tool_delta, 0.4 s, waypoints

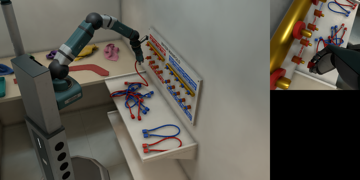R 44 1040 1797, 13 68 72, 12 71 -69, 15, tips 11 32 126, 22 62 127, 2 61 127. Base. Camera 2046, 0 59 81, 100 0 0

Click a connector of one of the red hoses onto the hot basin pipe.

R520496506501506505486t505533487i498487496m503481491 B500500500
